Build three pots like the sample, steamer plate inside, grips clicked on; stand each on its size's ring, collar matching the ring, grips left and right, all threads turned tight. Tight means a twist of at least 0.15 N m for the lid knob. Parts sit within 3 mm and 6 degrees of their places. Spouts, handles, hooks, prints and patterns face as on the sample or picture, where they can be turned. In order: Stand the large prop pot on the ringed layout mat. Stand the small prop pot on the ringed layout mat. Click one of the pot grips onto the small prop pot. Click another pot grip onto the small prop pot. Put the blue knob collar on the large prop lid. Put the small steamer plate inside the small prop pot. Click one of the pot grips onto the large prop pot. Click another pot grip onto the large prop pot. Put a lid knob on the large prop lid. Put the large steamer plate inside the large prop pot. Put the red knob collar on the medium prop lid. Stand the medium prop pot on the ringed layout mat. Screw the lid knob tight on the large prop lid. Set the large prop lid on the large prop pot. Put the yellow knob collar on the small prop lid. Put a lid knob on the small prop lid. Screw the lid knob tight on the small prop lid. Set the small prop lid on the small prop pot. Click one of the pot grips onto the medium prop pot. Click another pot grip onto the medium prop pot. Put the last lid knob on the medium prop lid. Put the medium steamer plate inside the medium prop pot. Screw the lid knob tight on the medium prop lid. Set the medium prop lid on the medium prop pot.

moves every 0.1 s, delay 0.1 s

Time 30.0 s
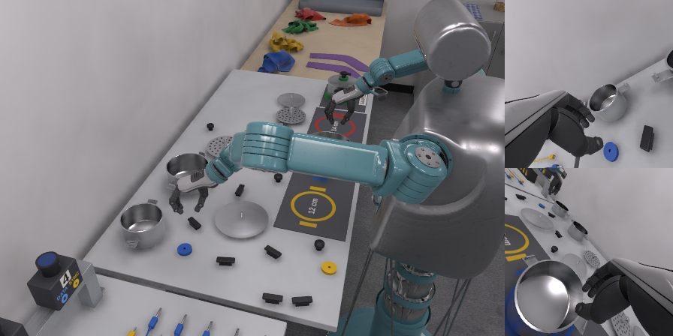C537 R572696583489599500401489506022t515528624i521566625m504565625e672636595 L453701474484599498598516514030t515475625i521431625m504431625e504615421

L514491461500512499500
L517489455500514499500
L518489453499515499500
L518489453499515499500
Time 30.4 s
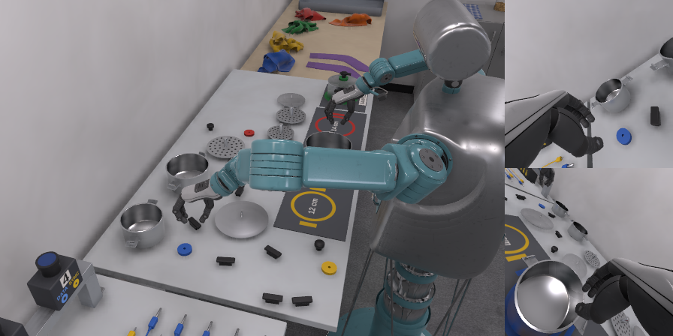C537 R572696583489599500401489506022t515528624i521566625m504565625e672636595 L459697459485599501599515497030t515475625i521431625m504431625e509612400

L517490456500514499500
L515491459500512499500
L513493464499510499500
L511494474499508500500
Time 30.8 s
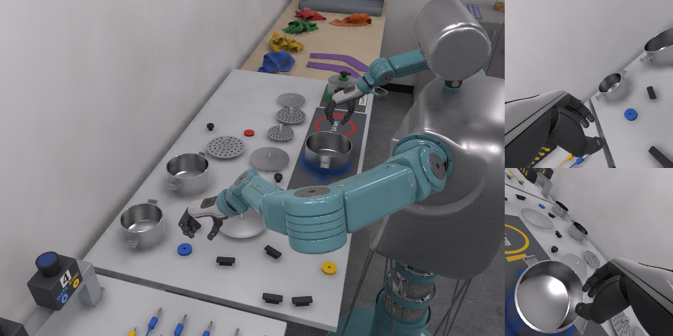C537 R572696583489599500401489506022t515528624i521566625m504565625e672636595 L466693440486599503596515478030t515475625i521431625m504431625e524619372

L509496482500508500500e538584476
L508497484500507499500e531563489
L506498483499505499500
L504497488499503500500
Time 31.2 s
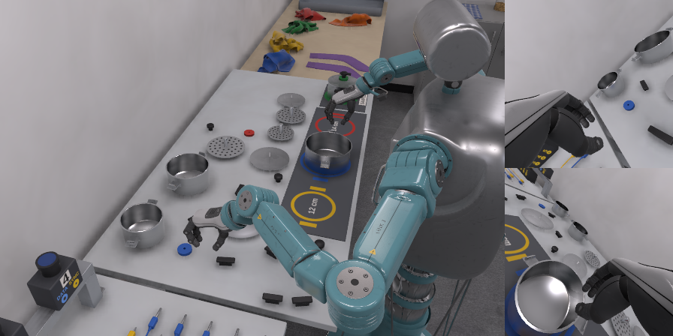C537 R572696583489599500401489506022t515528624i521566625m504565625e672636595 L470691431487599505593514467030t515475625i521431625m504431625e540648359

hold
R500501500 L500499498
hold
hold
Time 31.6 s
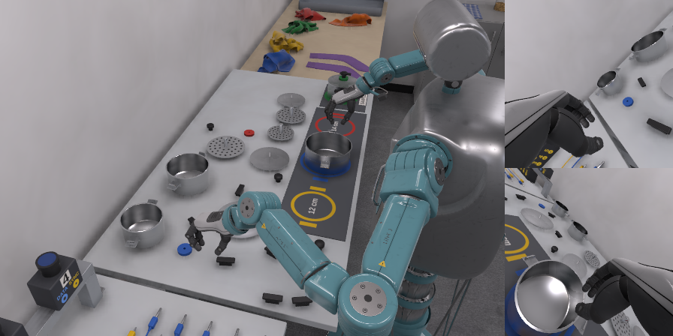C537 R572696583489599500401489506022t515528624i521566625m504565625e672636595 L472690428487599505592514464030t515475625i521431625m504431625e544652358

Le500503501
Le502514504
Le503523507
Le504527509
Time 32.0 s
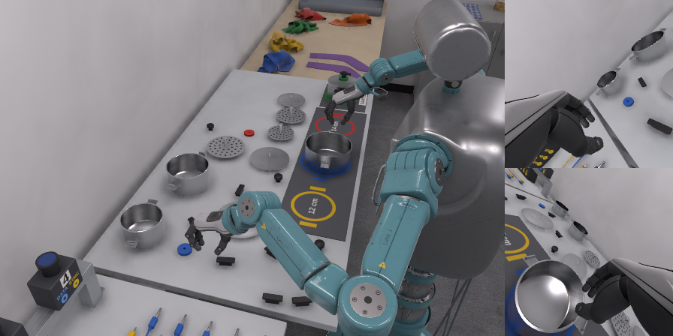C537 R572696583489599500401489506022t515528624i521566625m504565625e672636595 L472690428487599505592514464030t515475625i521431625m504431625e544655359

L500501500e503527511
Le502518508
hold
hold
